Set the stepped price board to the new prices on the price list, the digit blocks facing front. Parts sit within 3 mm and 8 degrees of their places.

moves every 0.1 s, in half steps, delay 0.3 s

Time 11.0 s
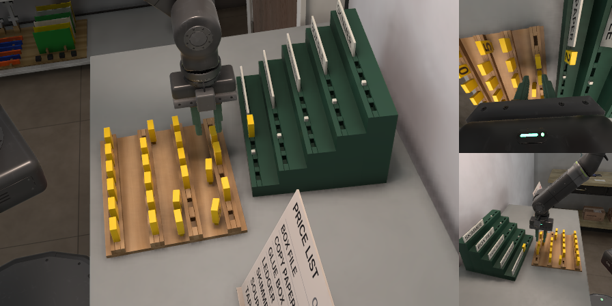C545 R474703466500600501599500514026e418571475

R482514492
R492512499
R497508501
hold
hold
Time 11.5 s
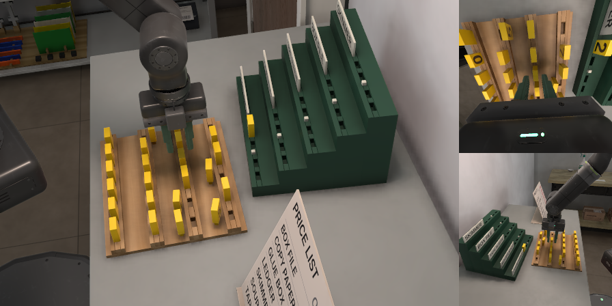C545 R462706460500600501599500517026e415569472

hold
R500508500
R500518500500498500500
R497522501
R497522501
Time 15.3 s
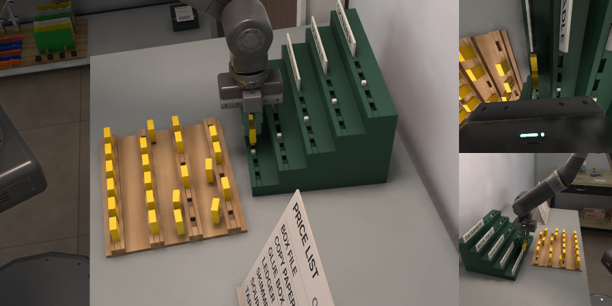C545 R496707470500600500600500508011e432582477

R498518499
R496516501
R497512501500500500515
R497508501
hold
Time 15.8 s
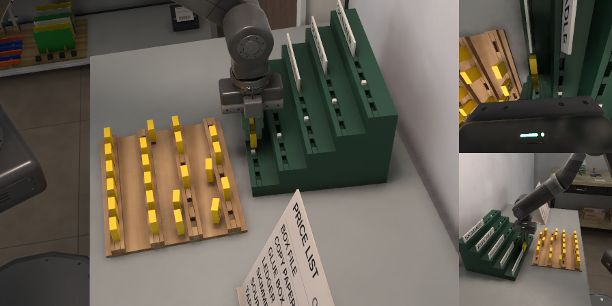C545 R496711470500600500600500508011e433584478

hold
hold
hold
hold
hold
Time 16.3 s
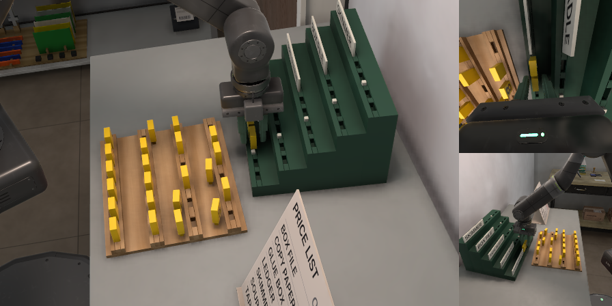C545 R496713470499600500600501508026e434586478

R498484499
R498468499
R492464497
R486468493
R472472484
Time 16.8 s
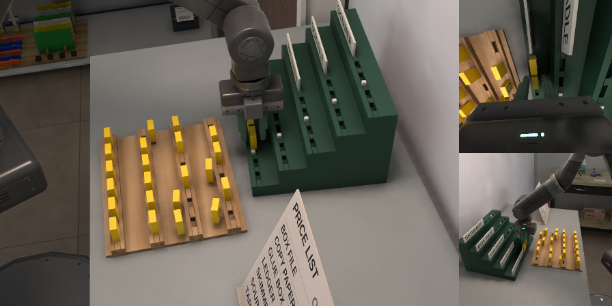C545 R496710470500600500600500508026e434585478

R457478473500498500500
R441484463500496500500
R432490458500494500500
R425496453500492500500
R423500453500492500500
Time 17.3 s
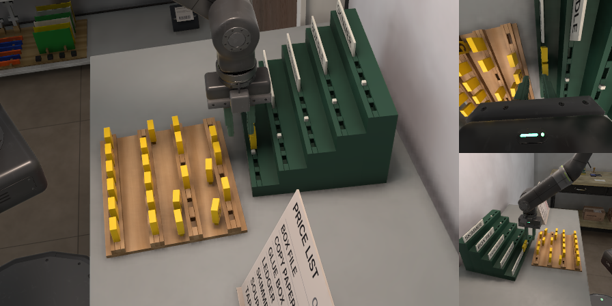C545 R489703465500600500600500509026e427578475

R429504455500494500500
R440508460500494500500
R453512471
R467514480498498499500
R480514489
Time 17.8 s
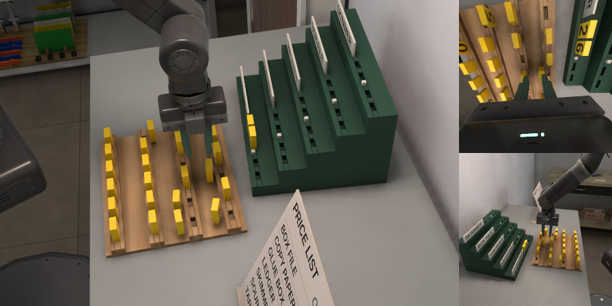C545 R470703453500600501599500515026e418570468

R492514497499498502500
hold
hold
R497498501
hold
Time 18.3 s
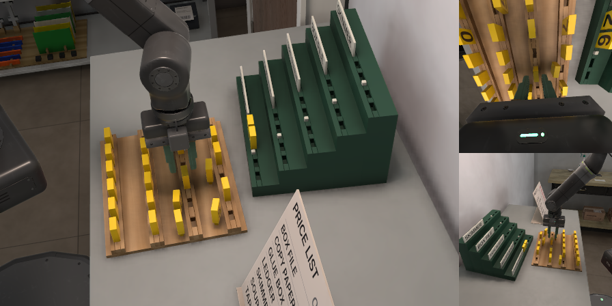C545 R464708449499600500598500517026e418570466

R497500501
R497508501
R497518501
R497522501
R497524501
R497518501
R497512501
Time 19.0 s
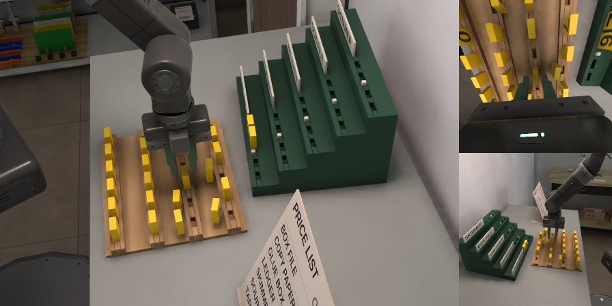C545 R464710449499600500598500517026e420572466

R498506499
hold
hold
R497498501501498498474
hold
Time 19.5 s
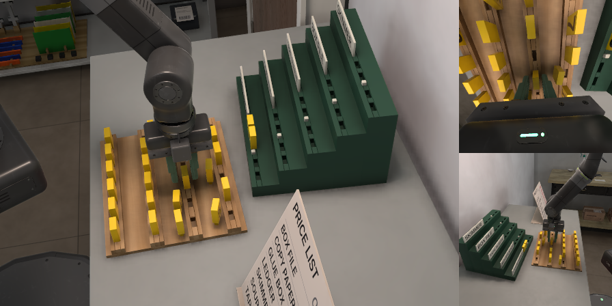C545 R464714449499600500598501517026e423574466

hold
hold
hold
hold
R497496501
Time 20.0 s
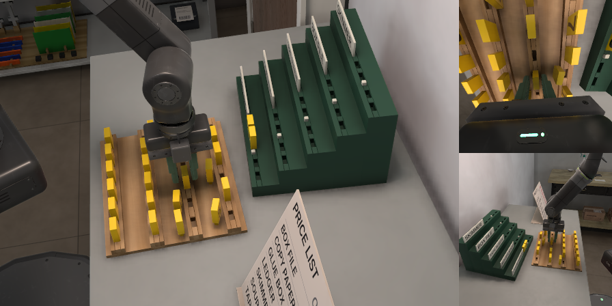C545 R464714449500600501598500518014e423574466

R497484501
R499468502
R504452501
R511442504
R530442510500504500500
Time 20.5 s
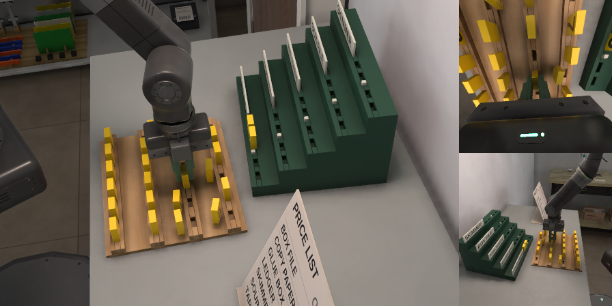C545 R464713449500600501598500518011e422573466

R552450516500506500500
R573470521499510502500
R585488525500512500500
R586510525500510500500
R583524524500508500500
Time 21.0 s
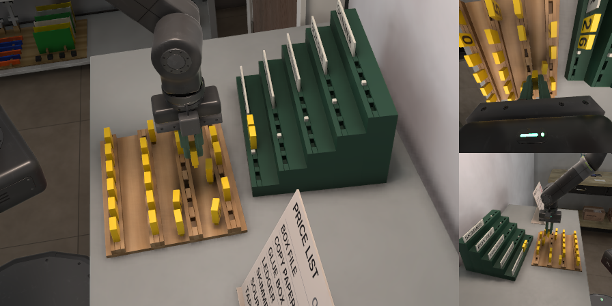C545 R471699451500600500599500516011e415569467

R568532519
R546534514
R521528507
R504520501
hold
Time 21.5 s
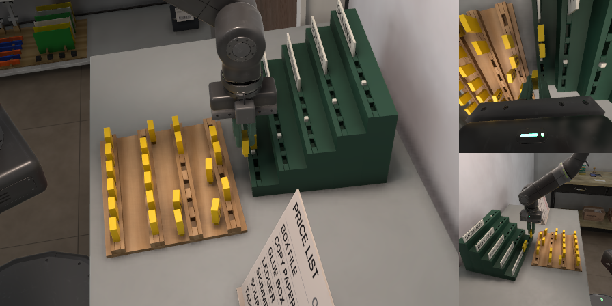C545 R494702457499600500600501508011e429579470

hold
R497498501
hold
R497500501
R497504501
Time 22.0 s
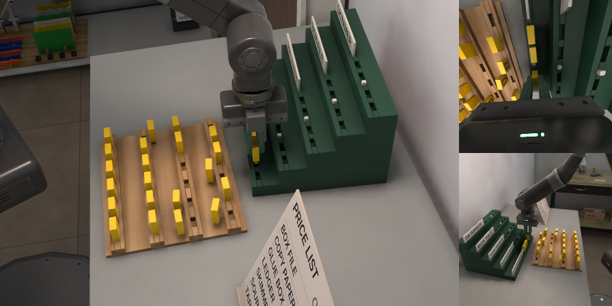C545 R497707458499600500600501508011e433583471

R497510501
R497514501
R497518501
R498516499
R497514501501500498515
hold
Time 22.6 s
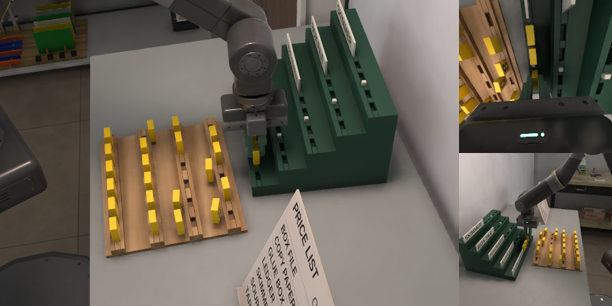C545 R497710458499600500600501508011e434584471

hold
hold
hold
hold
hold
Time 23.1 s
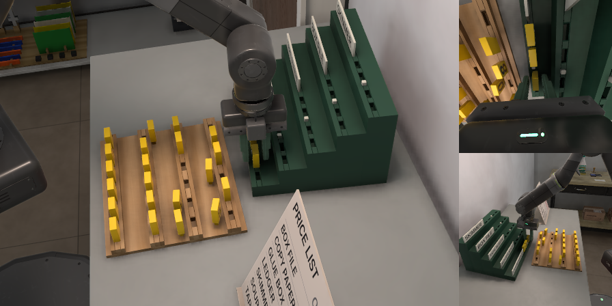C545 R497713458500600501600500508026e435586471

R498498499
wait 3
R497484501
R497468501
R494464500
R486468497
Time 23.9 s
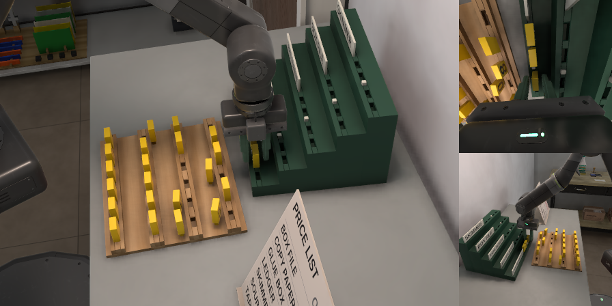C545 R497713458500600501600500508026e435586471

R468472493
R449478489
R430482482500498500500
R416486480
R406492478500496500500
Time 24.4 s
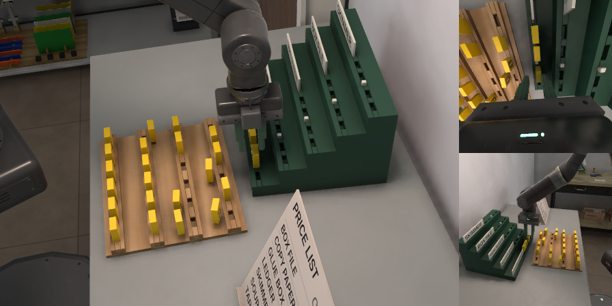C545 R494705457500600501600500508026e430580470

R400498478
R400502478499496502500
R404504478
R413506481500496500500
R425510483
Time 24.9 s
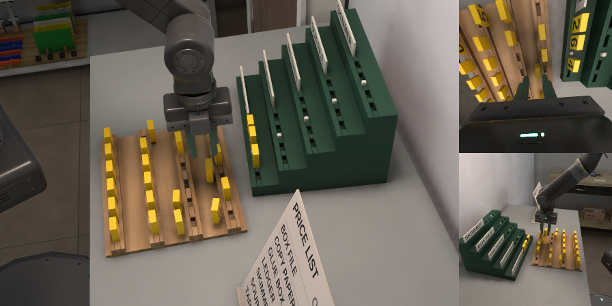C545 R471702452500600501599499510026e417570467

R443512487
R462514493
R480514497
R492514499
R500508500
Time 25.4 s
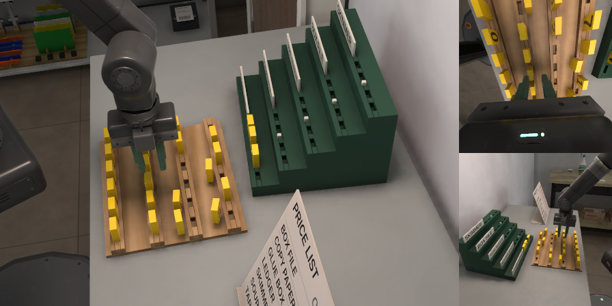C545 R450705446500600501599500513026e409565464

hold
hold
hold
R497508501
R497518501
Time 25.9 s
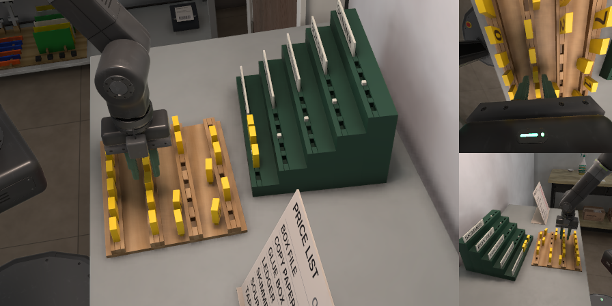C545 R447708446500600501599500513026e411566464

R497524501
R499524502
R497520501
R498512499
hold
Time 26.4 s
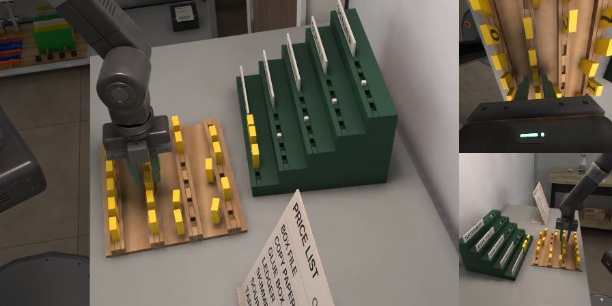C545 R447712446500600501599500513026e414568464

hold
R499500502498500499474
hold
R497498501500500500500
hold
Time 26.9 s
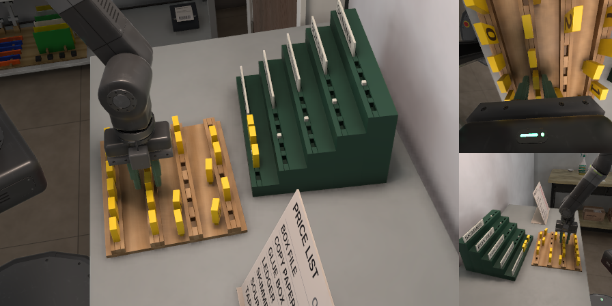C545 R447714446500600500599500513026e417570464

hold
hold
R497498501
R497484501
R497470501
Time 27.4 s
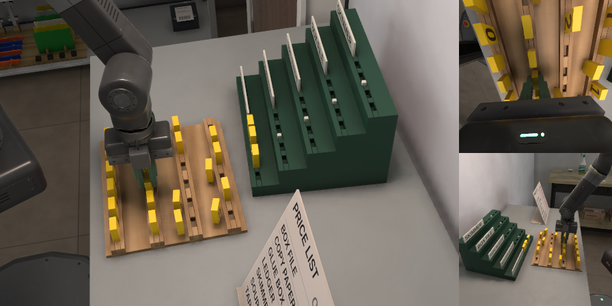C545 R447714446500600500599500513011e417570464

R502462501
R512460502
R531462502
R549464504
R570468507500502500500
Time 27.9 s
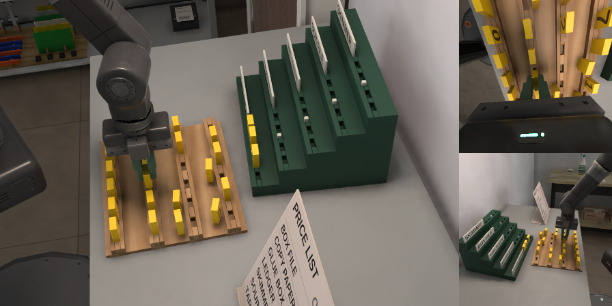C545 R448708446500600500599500513011e412567464

R582472507500504500500
R593480506500504500500
R599488506500504500500
R597498506501504498500
R591506506501504498500
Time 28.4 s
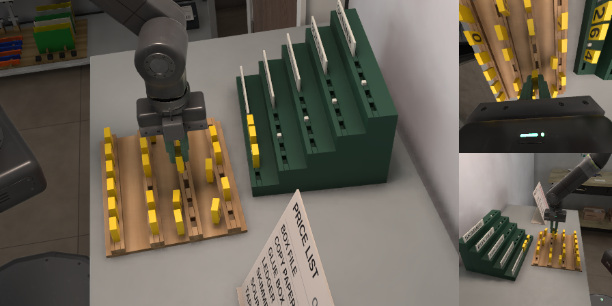C545 R466699447499600500599501511011e412566465

R580514506
R570520507
R549524506
R530526504
R514524503
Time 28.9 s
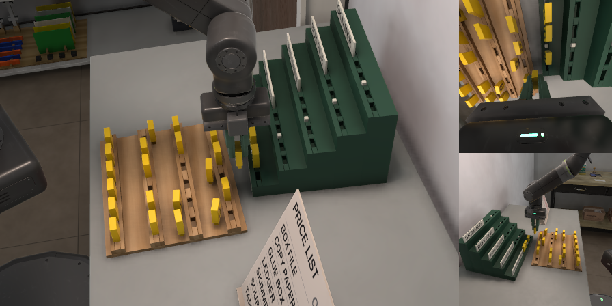C545 R491701449499600500600501508011e426577466

R501518503
R497508501
hold
hold
R497504501
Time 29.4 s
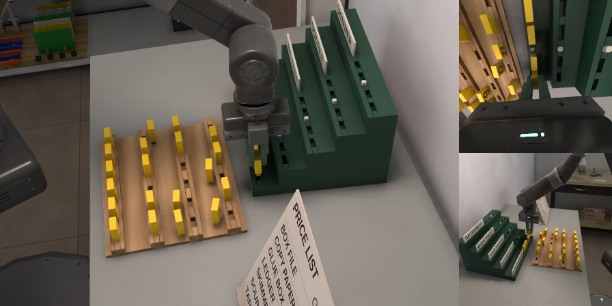C545 R498707450500600500600500508011e433584466

R497512501
R497516501
R497518501
R497516501
R497514501500500500515
hold
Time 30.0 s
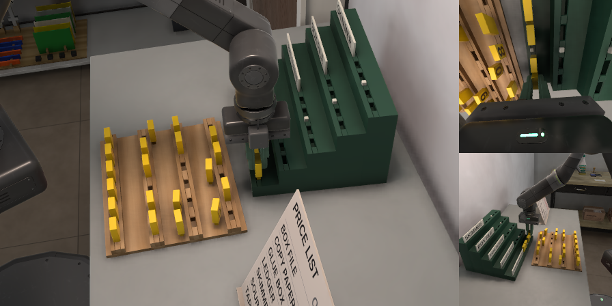C545 R498710450500600500600500508011e435585466

hold
hold
hold
hold
hold
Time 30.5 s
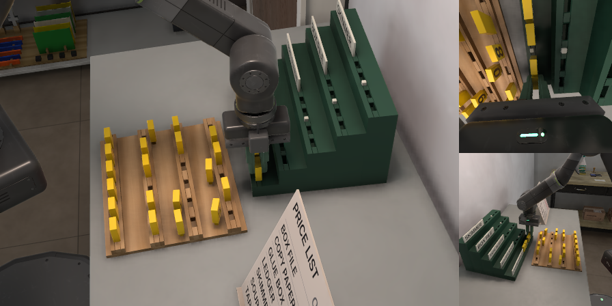C545 R498712450500600500600500508015e436586466

hold
R498498499
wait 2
R497484501
R497468501
R493464502
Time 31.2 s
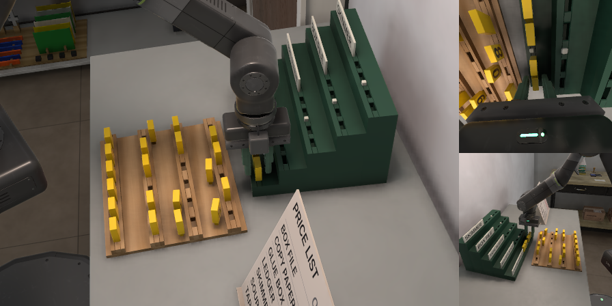C545 R498713450500600500600500508026e436587466

R484466505
R466472512
R445476519
R423482527500496500500
R409488532500494500500
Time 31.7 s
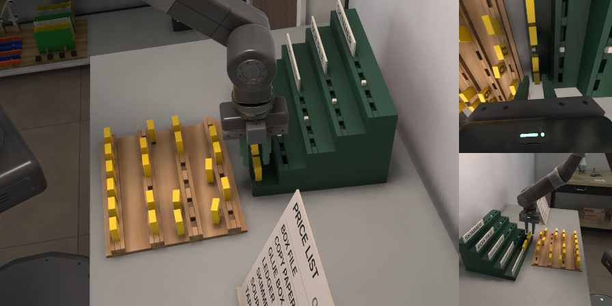C545 R496706450500600500600500508026e432582467

R397494537500494500500
R392496537500494500500
R392500537500492500500
R395504536500492500500
R404508533500494500500
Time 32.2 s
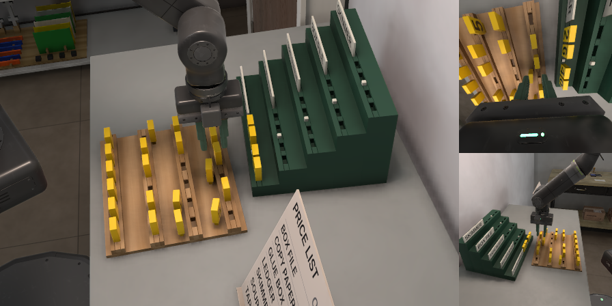C545 R475702458500600500599500511026e419571471

R419510527500496500500
R439512519501496503500
R458514513
R480516508
R492514504500500500500
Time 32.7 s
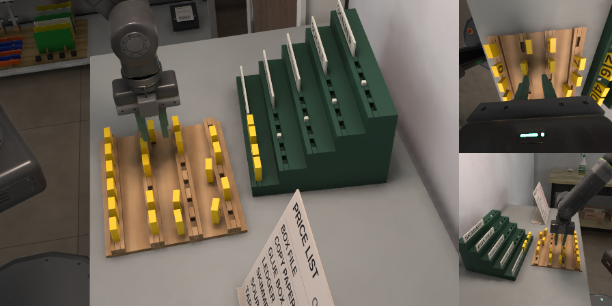C545 R449704467501600500598499517026e406564476

R500508500
hold
hold
hold
R497508501
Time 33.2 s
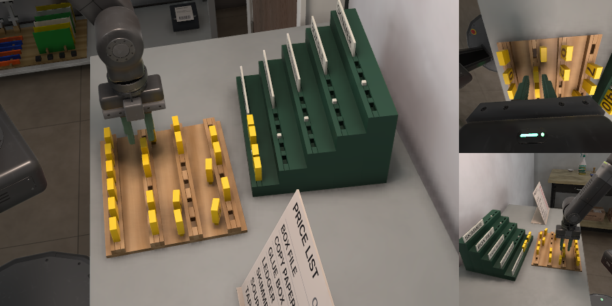C545 R443708469500600500598500519026e407564478

R497518501500502500500
R497524501
R498524499
R500520500
R498512499500500500474
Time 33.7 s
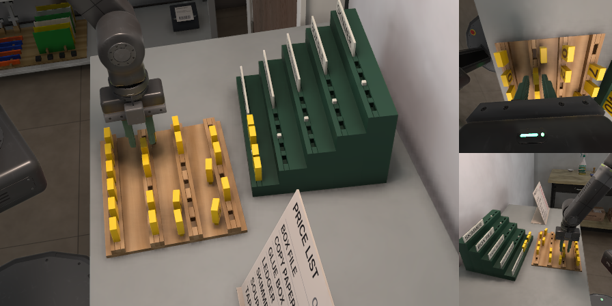C545 R443710469500600500598500518026e409566478

R497506501
hold
hold
R498496499
R498484499
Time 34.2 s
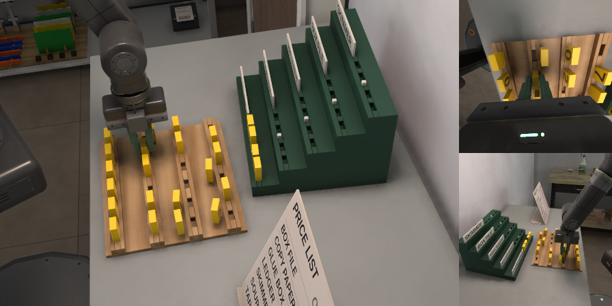C545 R443714469500600500598500518012e414569479

R500470500
R504458501
R512452502
R536450506
R560452510500502500500
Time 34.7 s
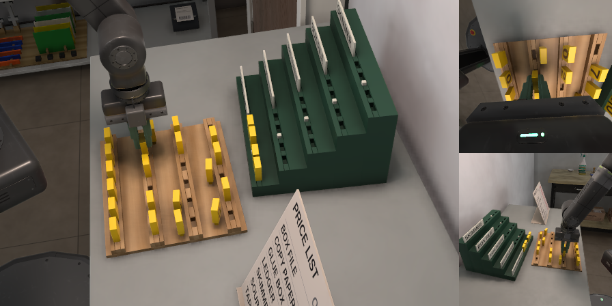C545 R444710469500600500598500518011e411567478

R584458514500504500500
R602464518500506500500
R614474520500508500500
R620482520501508498500
R624488519501508498500
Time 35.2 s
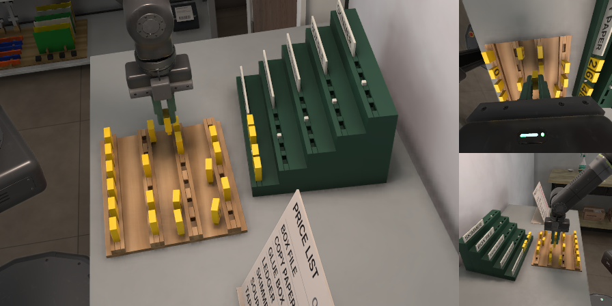C545 R460697471499600500599501516011e405563477

R623492519499508497500
R610500518
R593504517501502498500
R572510512
R548514508
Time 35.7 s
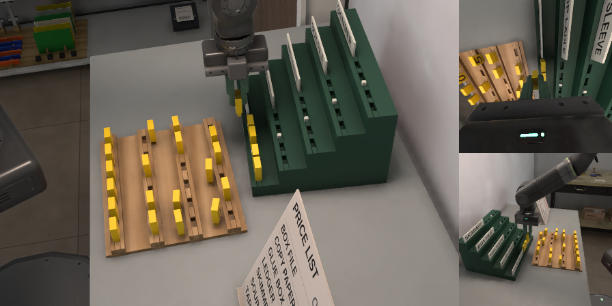C545 R493694477500600500600500508011e421574479

R521516505
R504514501
R497508501
hold
hold
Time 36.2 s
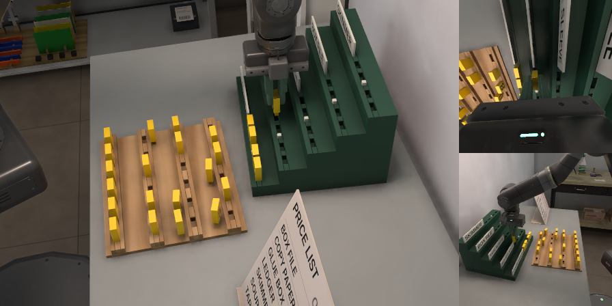C545 R508698479500600500600500508011e433584481

hold
R497504501
R497510501
R497516501
R497518501
R498514499
